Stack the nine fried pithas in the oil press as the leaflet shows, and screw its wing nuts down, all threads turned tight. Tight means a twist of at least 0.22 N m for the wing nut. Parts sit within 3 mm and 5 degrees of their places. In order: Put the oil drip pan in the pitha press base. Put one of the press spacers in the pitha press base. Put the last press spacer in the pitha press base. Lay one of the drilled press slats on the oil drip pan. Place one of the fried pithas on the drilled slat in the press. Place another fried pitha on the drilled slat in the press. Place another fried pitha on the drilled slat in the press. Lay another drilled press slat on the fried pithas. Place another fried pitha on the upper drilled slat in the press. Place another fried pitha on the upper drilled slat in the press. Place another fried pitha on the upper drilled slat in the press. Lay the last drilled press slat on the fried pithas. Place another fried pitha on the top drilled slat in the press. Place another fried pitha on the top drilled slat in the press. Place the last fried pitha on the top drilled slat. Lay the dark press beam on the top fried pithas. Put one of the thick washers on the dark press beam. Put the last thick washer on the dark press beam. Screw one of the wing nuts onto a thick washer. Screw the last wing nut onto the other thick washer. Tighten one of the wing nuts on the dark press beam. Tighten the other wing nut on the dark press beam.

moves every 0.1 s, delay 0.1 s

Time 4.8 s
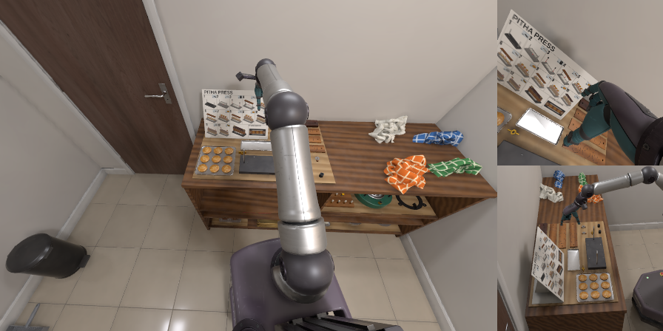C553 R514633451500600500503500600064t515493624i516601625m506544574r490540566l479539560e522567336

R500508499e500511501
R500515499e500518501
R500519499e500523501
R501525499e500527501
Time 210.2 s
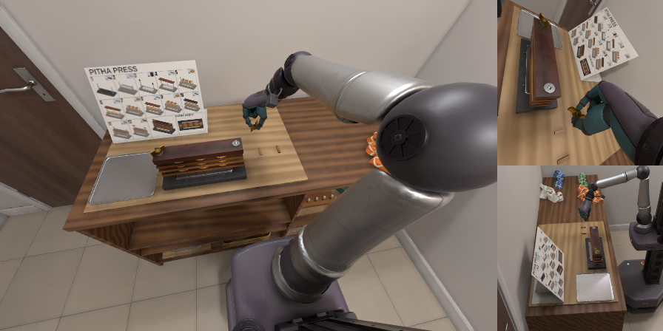C553 R505604372500600500411500545006t515531624i516560625m507544569r490541561l479540555e546531279

R501483500500494500500e512503506
R502485500500495500500e510502505
R501488500500496500500e508502504
R501491500
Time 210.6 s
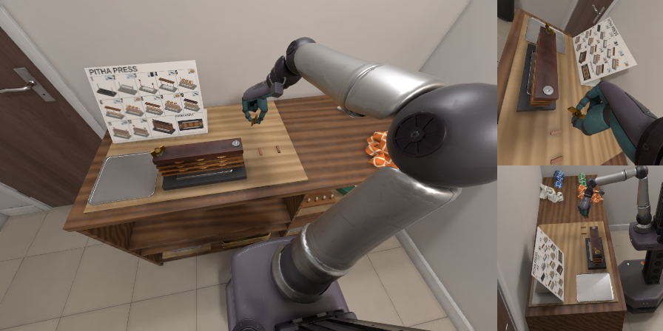C553 R505598373500600500408500538006t515531624i516560625m507544569r490541561l479540555e550532281

hold
R501498499500499500500
hold
hold
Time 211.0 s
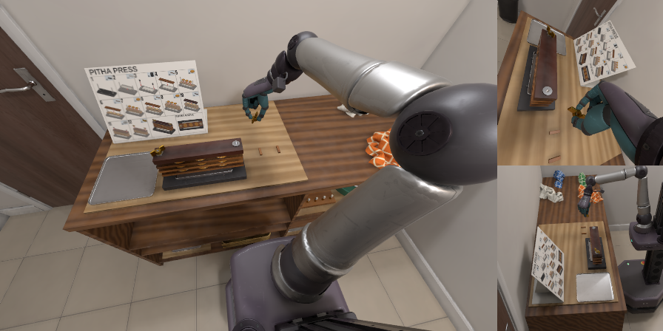C553 R505596373500600500407500536006t515531624i516560625m507544569r490541561l479540555e551533281

hold
hold
R500499498
R500498498
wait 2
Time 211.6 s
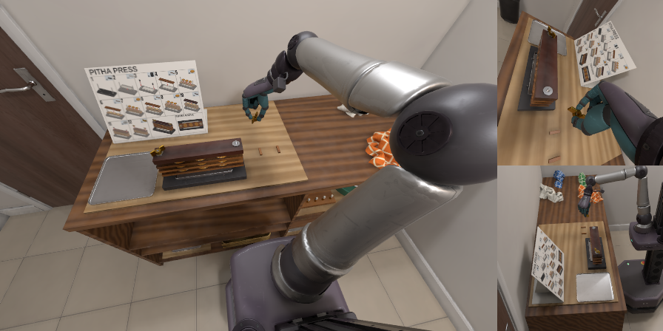C553 R505596373500600500407500535006t515531624i516560625m507544569r490541561l479540555e552533281

R501499499
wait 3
R500499500 B498500500
R500499502 B497500500
R500499504 B495500500
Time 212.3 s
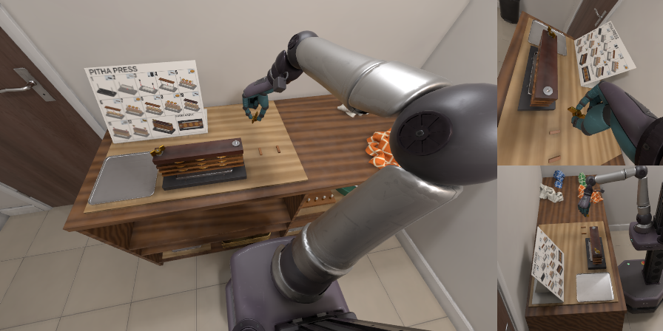C553 R505596373500600500407500536006t515531624i516560625m507544569r490541561l479540555e551533281

R499500507 B493500500
R499500509 B491500500
R498499510 B489500500
R498499513 B488500500
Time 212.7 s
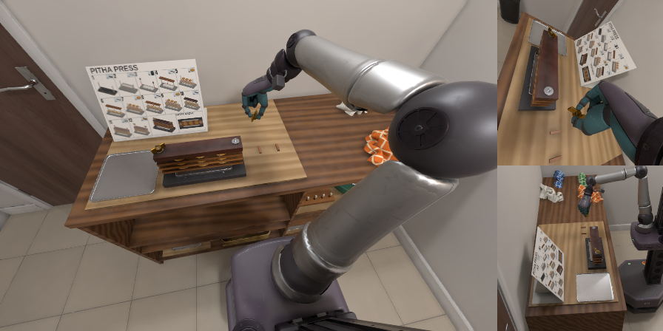C553 R505596376500600500407500535006t515531624i516560625m507544569r490541561l479540555e553534285

R498499514 B487500500
R498499516 B486500500
R497499517 B485500500
R497499518 B484500500
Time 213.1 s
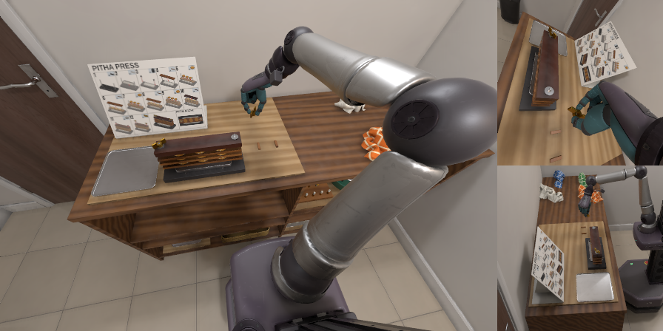C553 R504596381500600500407500536006t515531624i516560625m507544569r490541561l479540555e555536290

R497499519 B484500500
R497500519 B483500500
R497499519 B483500500
R497499518 B484500500
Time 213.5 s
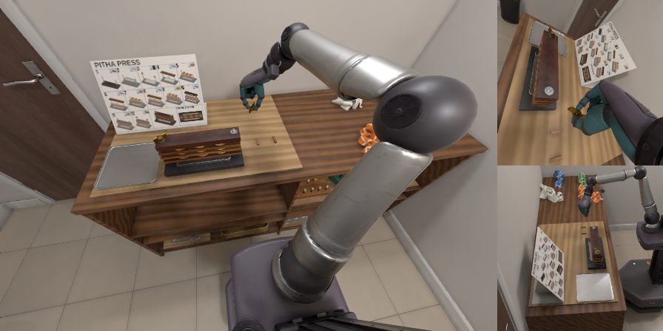C553 R503596388500600500406501535006t515531624i516560625m507544569r490541561l479540555e556539298

R497499518 B484500500
R497500518 B485500500
R497500516 B485500500
R498499516 B487500500
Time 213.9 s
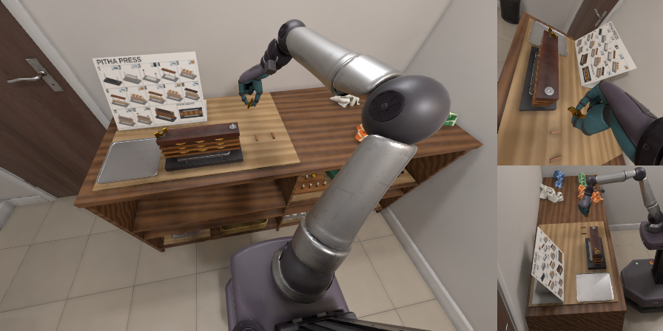C553 R502596394500600500406500535006t515531624i516560625m507544569r490541561l479540555e556542304

R498499514 B488500500
R498499513 B489500500
R498500511 B490500500
R498499508 B492500500
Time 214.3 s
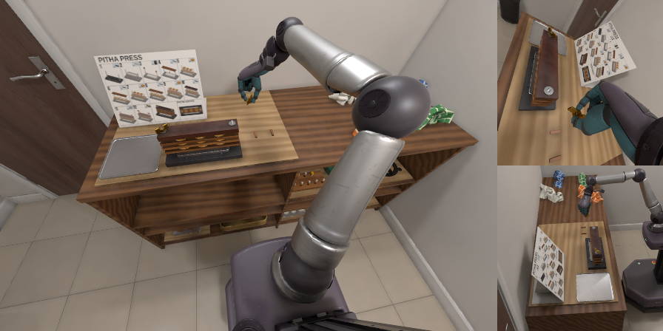C553 R501596400500600500407500535006t515531624i516560625m507544569r490541561l479540555e556545309

R499499506 B495500500
R499499504 B497500500
R500499502
hold
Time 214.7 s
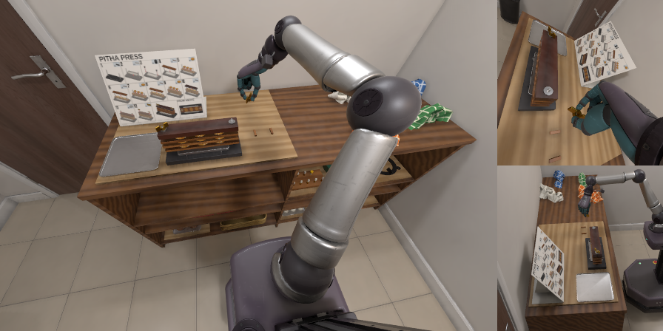C553 R500596402500600500407500535006t515531624i516560625m507544569r490541561l479540555e555546312

hold
R490500492
R479501486
R468505479
R465511477
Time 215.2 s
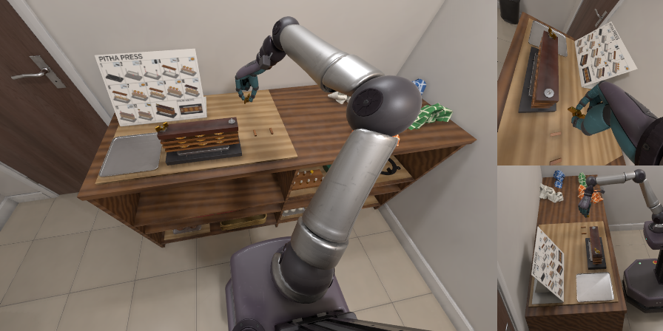C553 R497596400500600500407500536006t515531624i516560625m507544569r490541561l479540555e554545311

R470515480
R478516485500501500500
R488512491
hold
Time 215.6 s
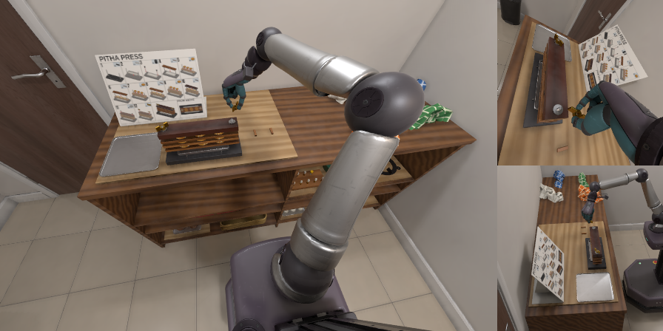C553 R487601394501600500407501536006t515531624i516560625m507544569r490541561l479540555e551543308

hold
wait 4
R501499500
hold
hold
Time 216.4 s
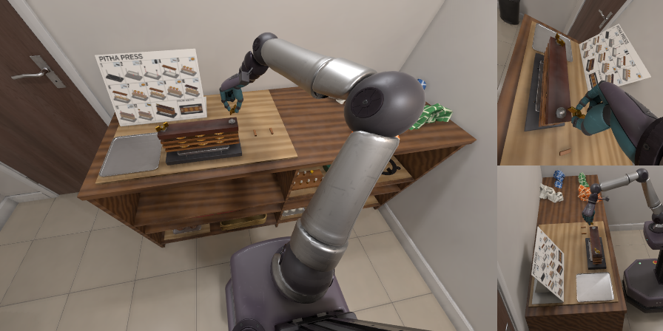C553 R486603393501600500407501536006t515531624i516560625m507544569r490541561l479540555e551542307

R501499499
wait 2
R499500491501499500500
R498502484501498500500
R497504479501497500500
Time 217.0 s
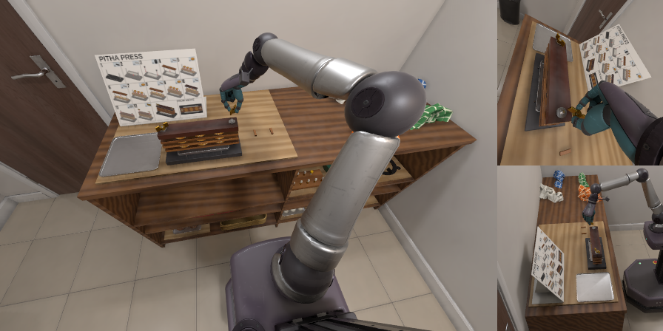C553 R485603392501600500407500536006t515531624i516560625m507544569r490541561l479540555e551542307

R498506482
R498506488
R500505494
R500505498
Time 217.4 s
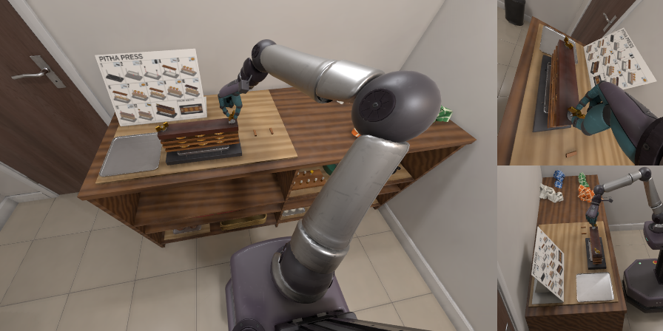C553 R484605387501600501406500534006t515531624i516560625m507544569r490541561l479540555e551540303

R501506499
R501505499
hold
hold
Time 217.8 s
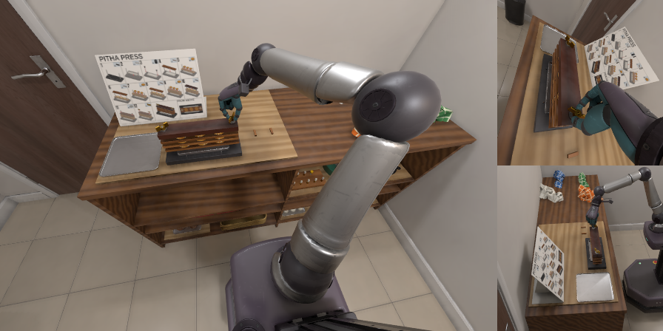C553 R484607387501600501406500534006t515531624i516560625m507544569r490541561l479540555e552540303

hold
R501501499
R501502499
R501503499
R501502499
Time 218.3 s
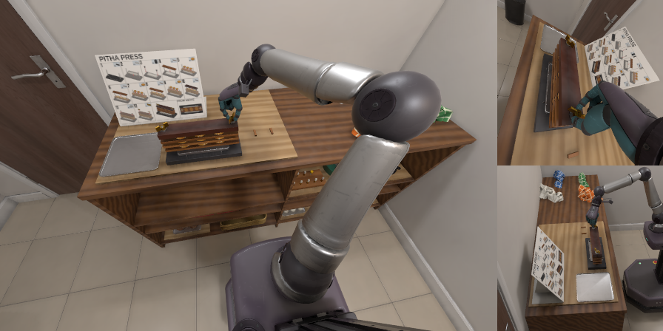C553 R484607387501600501406500534006t515531624i516560625m507544569r490541561l479540555e552540303

R501502499
R502500500i501497499
R506498505t500501500i500499500
R512496511500500501500t500499500i500501500
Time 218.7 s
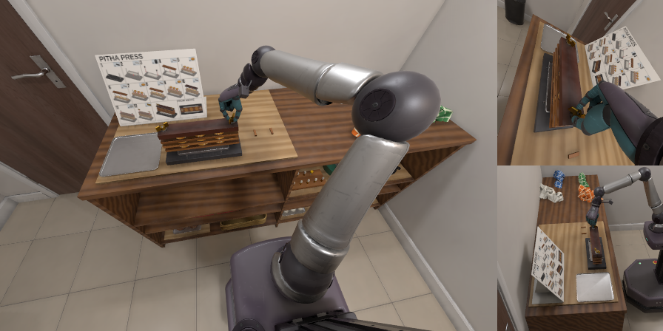C553 R484608387501600501406500534005t515532624i516561625m507544569r490541561l479540555e552540303

R522495512500501501500t500496500i500502500
R531496506t500494500i500504499
R532496492500502500500t500486500i500516499m500500502r500500502l500500502
R528498479i500514498
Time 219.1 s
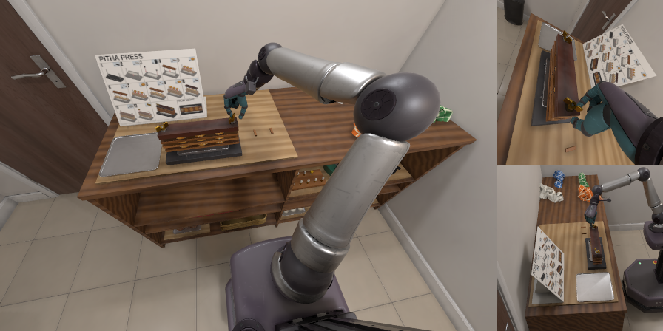C553 R492607390500600500406500534014t515527624i515569626m507544569r490541561l479540555e555541303

R514499470i500511499m500500504
R500499467500501500500m500500504r500500502l500500502
R484499474500501500500i501499500
R473500484500501500500i502497500r499500502
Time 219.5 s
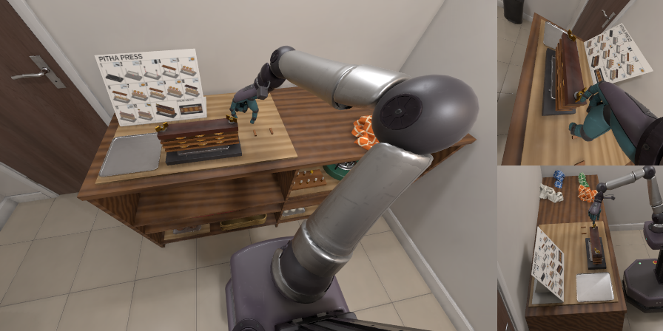C553 R496607381500600501407500537031t515517624i514583624m507543573r490541564l478540558e554536292

R469501500499501500500i502498501l500499501
R473501514499501500500i501499501r500499501
R486500525500501500500
R500499529500502500500
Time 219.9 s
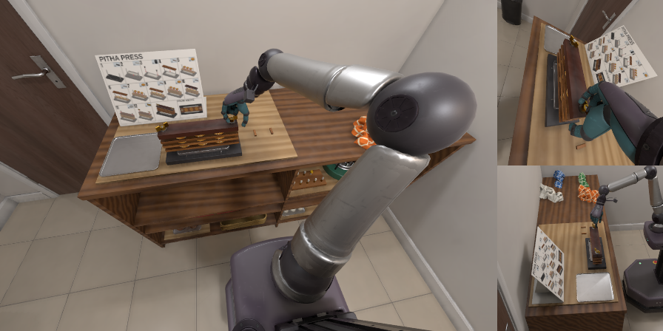C553 R487607382500600500407500538029t515516624i516577625m507543574r490541565l478539559e552538298

R515499524i499502500l501500500
R526499515501502500500
R530500500
R528499486501502500500i499499500
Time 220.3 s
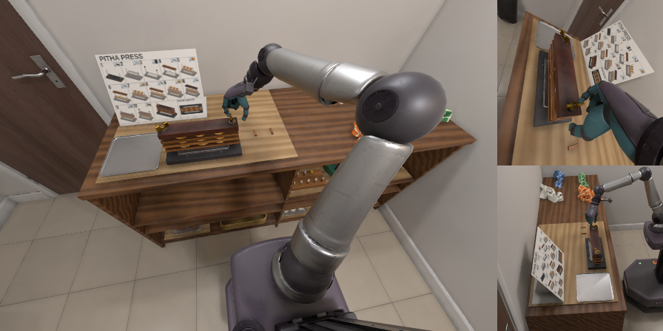C553 R490607389500600500408500539030t515517624i516580625m507543574r490540566l479539559e553540302

R517499474i499497500
R505500469500502500500i499495500
R489500472i500493500
R477500479499501500500i501493500
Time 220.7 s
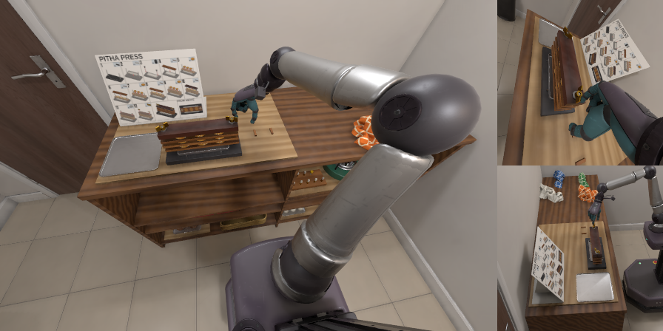C553 R497607383500600501409500541031t515517624i513582625m507543574r490540566l479539559e554537293

R469500493499501500500i502495500
R470500508
R480500521500501500500i501501501
R493500528i501504501
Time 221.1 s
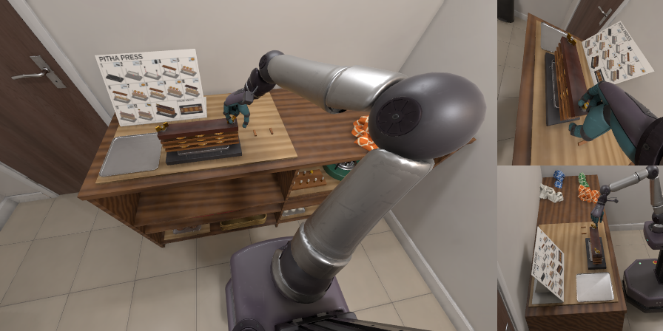C553 R487607380500600500410500543026t515516624i515571625m507543574r490540566l479539559e550536295

R509500527500502500500i500506501
R522500521i499506500
R529500507501502500500i499505500
R531499493501502500500i499502499
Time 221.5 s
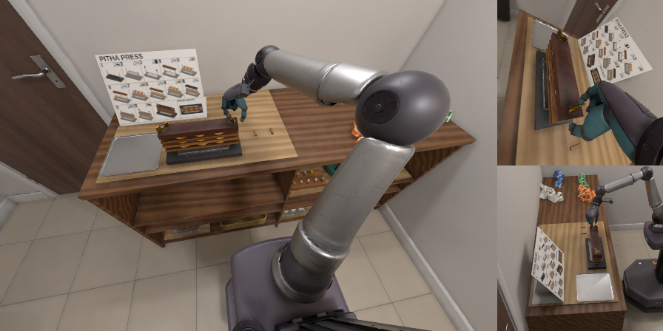C553 R489607388500600500410500544028t515517624i516577626m507543574r490540566l479539559e552539300

R523499479i499499499e507491474
R512499471500502500500
R496500470i500495500
R482500474i501494500
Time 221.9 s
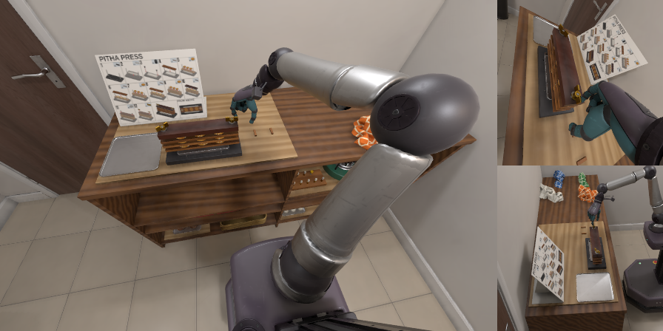C553 R497607384500600501411500546031t515517624i514583625m507543574r490540566l479539559e554537293

R472500486500501500500i501494500
R469500500i501497500
R475500515500501500500
R486500525500501500500
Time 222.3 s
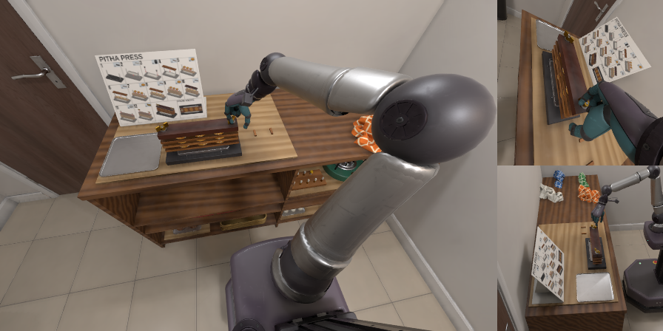C553 R489607379500600501412500547027t515516624i515574625m507543574r490540566l479539559e550535290

R502500528500502500500i500504501
R516500525i500505501
R527500514500502500500i500505501
R531500500500502500500i499503500
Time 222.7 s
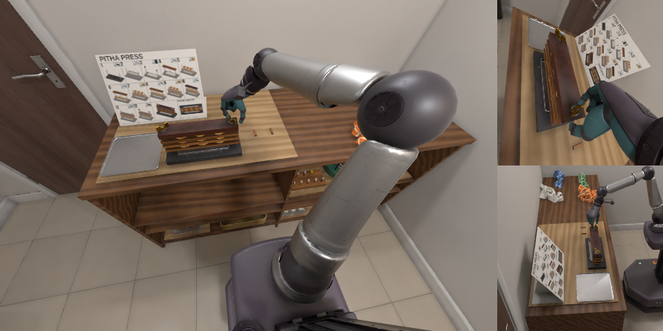C553 R488608387500600500413500549028t515517624i516576626m507543574r490540566l479539559e551538298

R527499485
R517499474
R502500469500502500500i500496499
R489500471i501494499
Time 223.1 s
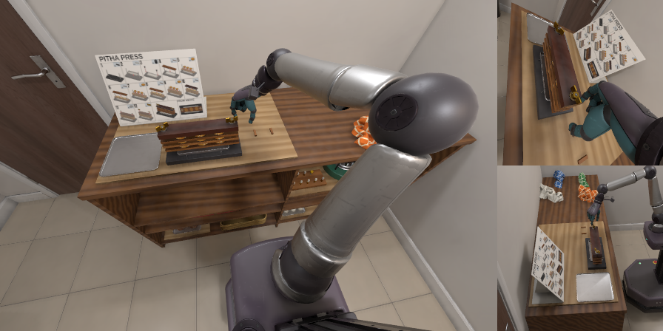C553 R496608385500600500414500550031t515517624i514582626m507543574r490540566l479539559e553536293

R476500481i501494500
R470500493500501500500i501496500
R472501507
R479500517500501500500
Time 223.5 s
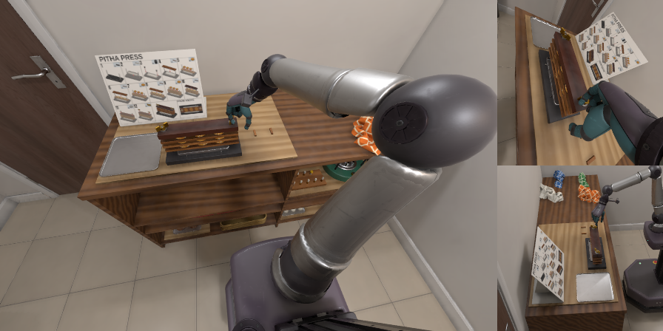C553 R489608378500600500415500552027t515516624i515573625m507543574r490540566l479539559e548534289

R491500521i501504501
R500500520500501500500i500506501
R505500513i500506501
Ri499506500
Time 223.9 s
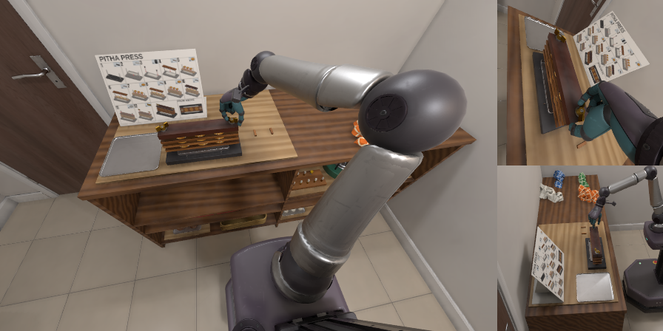C553 R486608384500600500415500553027t515517624i516573625m507543574r490540566l479539559e549536295

hold
Ri499505500
Ri498504500
R501499500501499500500t500505500i499496500
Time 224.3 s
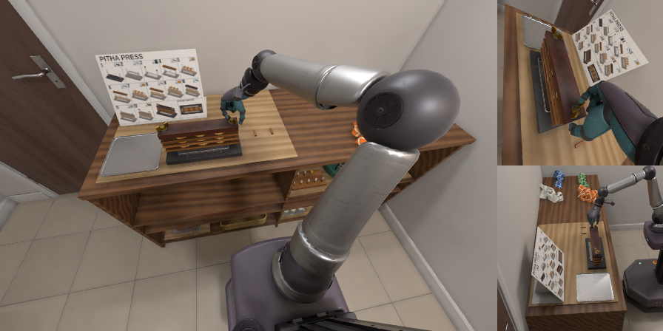C553 R487608386500600500415500553029t515517624i516578625m507543574r490540566l479539559e549537296

R499499501501489500500i499489500
R496500503500480500500
R496500503500480500500t500503501i500494500
R496500502500490500500t500503501i500493500
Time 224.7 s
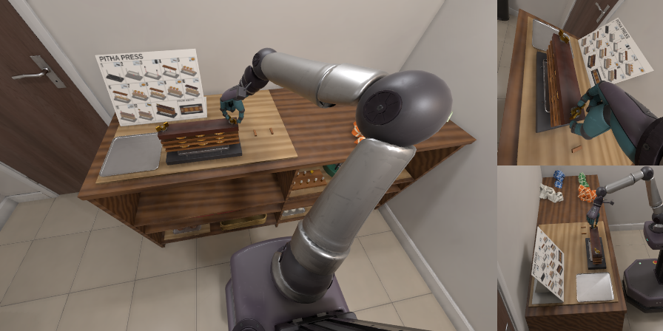C553 R486608386500600500409500541020t515521624i515570626m507543574r490540566l479539559e551538300

R497499500500508501500t500503500
R498499499500525501500t500505500
R500499499500536500500t500506499i500494499
R501499499500541500500t502514497i502487496m500500498r500500498l500500498
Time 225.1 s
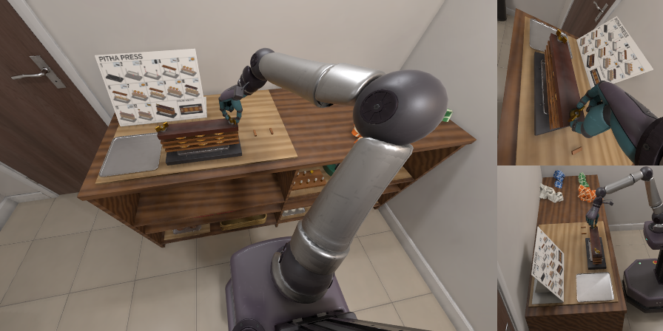C553 R484608387500600500414500551016t514524625i515566626m507543574r490540566l479539559e550539300

R501499500501541500500t502519495i502483494m500500497r500500497
R501498500501541500500t502514497i502487496m500500497r500500497l501500497
R501498499501541500500t502508498i501490497m500500497r500500497
R501498499501542501500t503504499i501493498m500500497r500500497l501501498
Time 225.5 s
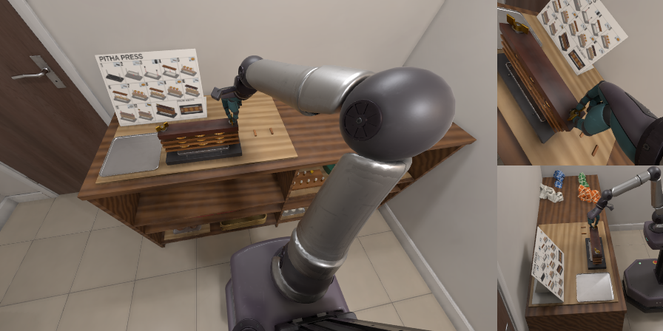C553 R485608387500600500447500585004t513532623i516560625m507544571r490540563l479539557e540533289

R501498499501542501500t503503500i501494499m500500497r500500497l500500498
R502498499501539500500t503501500i501496499m500500497r500500497l500500498
R502498500500528500500t502500500i500497499m500500497r500501499l500501498
R501498500500515499500i500498499m500500499l500501500
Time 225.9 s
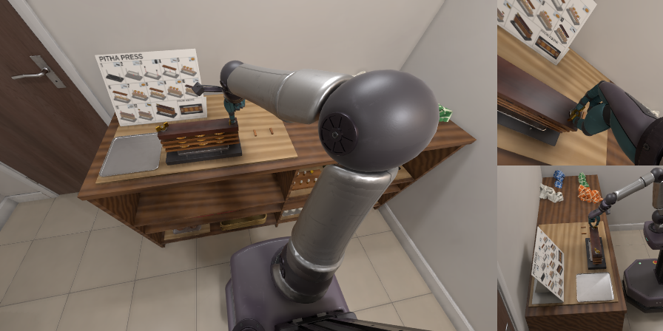C553 R485608387499600501492499600006t513531624i516561625m507544567r490540559l479540554e531531285

Rm500500502r499501502l500500501
Rt503500500i500501500m500500503r499500503l500499502
Ri499503500m500500503l500499502
R501499499500503500500m499500503r500500502l500499502
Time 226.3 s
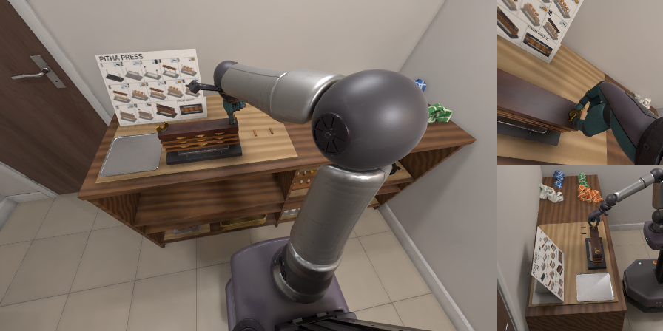C553 R485608387500600501500499600007t513530624i516561625m507544569r490541561l478540555e530531285

R501500499500519500500r500500502l501500502
R502500499500537501500t502500500m500500502
R502499499500539500500t502501500
R502499499501526500500t503503500i500498500m501500500
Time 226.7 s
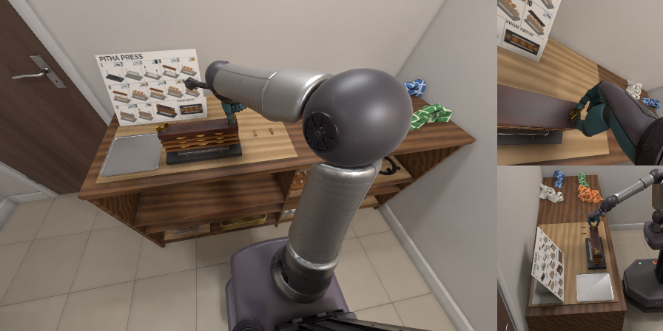C553 R485608387500600500531500595008t513530624i516563625m506544572r490541564l479540558e526532288

Rt503505499i500496499m500500498r500500498l500500498
Rm500500497r500500497
Rt503503500i500498500l500500498
Rt502501500i499500500r500501499
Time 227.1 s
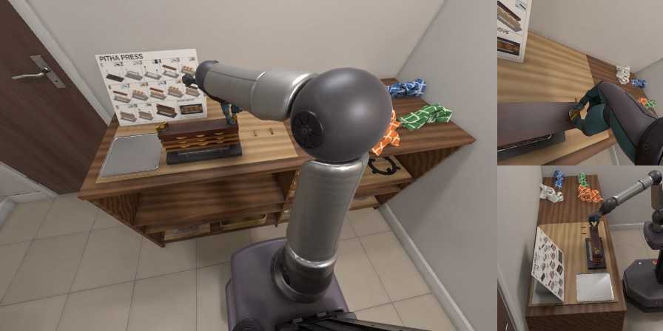C553 R485608387500600501540499592006t513531624i516561625m507544569r490541561l479540556e525533289

R501499499499514500500i499501500e496504511
R502499499499536500500t502500500m500500501r500500501l500500501
R502500499500542500500m500500502r500500502
R502499499501530500500i500501500l501500502
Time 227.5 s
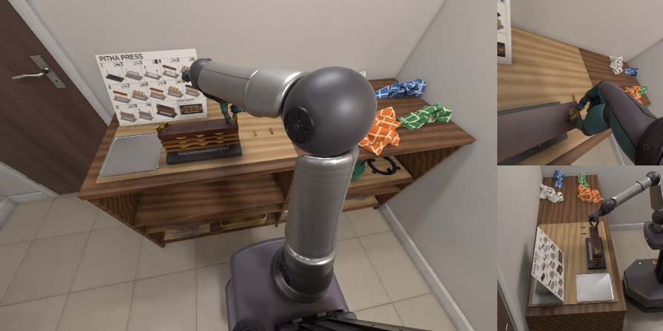C553 R485608387500600500565500576008t513530624i516562625m507544570r490541562l478540556e521535295

Rt502500500m499500502r500500502
R502499499500503500500
Rl500500501
Rt502503500i499499500
R501499499500514500500t502504500i499498500m500500499r500500499l500500499
